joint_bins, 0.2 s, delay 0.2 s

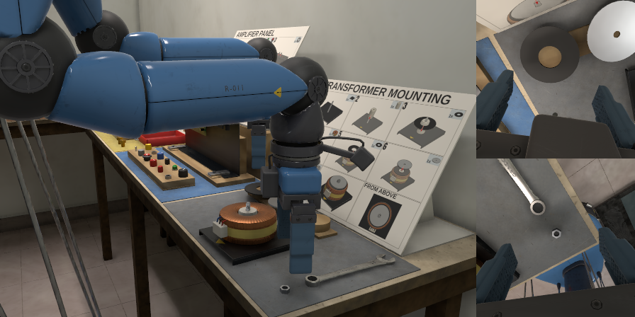R joints -2 -9 99 0 -90 -152, 377 -202 73, 0 0 -100, -44 -90 0, 94. L joints -8 18 72 1 -90 -25, 540 148 102, 0 -1 -100, -55 -83 1, 94. Torso joints 815. Base. Camera 37 -652 350, 47 84 -26, 87 -49 -1

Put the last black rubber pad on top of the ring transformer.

128 129 127 128 128 128 255 129 129 126 128 129 127 255 128 128 128 128
